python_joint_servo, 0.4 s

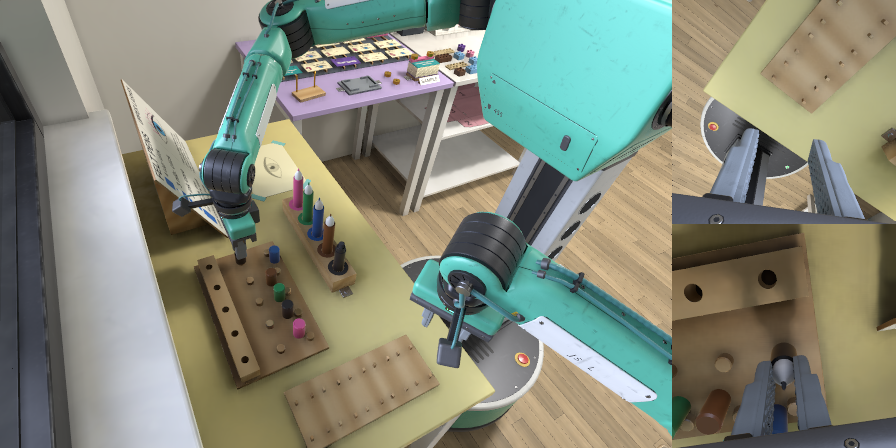R joints 73 35 -95 81 77 -73 54, 645 -207 56, 0 0 -100, -7 -100 0, 15. L joints 56 44 -59 115 81 -105 91, 478 189 201, -17 -8 -98, 43 -90 0, 40. Torso joints 662. Base. Camera 812 344 733, -41 -55 -72, -85 53 8
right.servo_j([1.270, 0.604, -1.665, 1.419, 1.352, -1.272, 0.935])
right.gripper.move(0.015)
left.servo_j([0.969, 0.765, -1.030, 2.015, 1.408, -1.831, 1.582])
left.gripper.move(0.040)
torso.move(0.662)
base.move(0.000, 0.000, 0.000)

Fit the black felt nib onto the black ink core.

right.servo_j([1.362, 0.645, -1.646, 1.586, 1.393, -1.372, 1.041])
right.gripper.move(0.000)
